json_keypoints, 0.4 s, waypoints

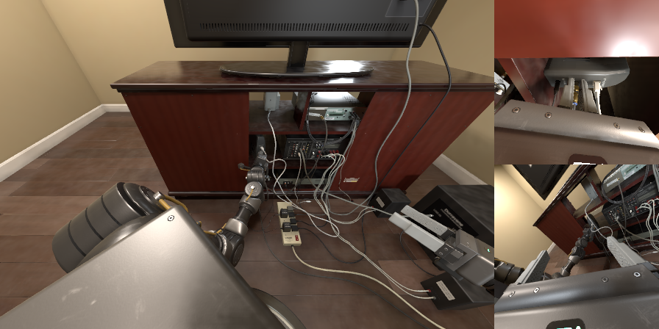R 493 -47 488, 25 97 -7, 87 -25 -43, 110. L 671 510 254, 81 57 -12, 25 -14 96, 11. Head 45 41. Camera 110 59 812, 53 53 -66, 70 -71 0
{"right": {"points": [463.8, -163.4, 496.8, 437.0, -31.0, 516.6, 549.4, -63.7, 460.2]}, "left": {"points": [573.7, 440.9, 268.4, 674.7, 507.6, 268.8, 667.0, 512.1, 238.7]}, "head": [0.780, 0.722]}

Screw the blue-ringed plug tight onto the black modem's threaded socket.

{"right": {"points": [463.7, -163.6, 496.9, 436.9, -31.2, 516.7, 549.4, -63.8, 460.3]}, "left": {"points": [573.8, 441.1, 269.3, 676.6, 506.7, 276.9, 665.2, 513.4, 232.4]}, "head": [0.782, 0.721]}
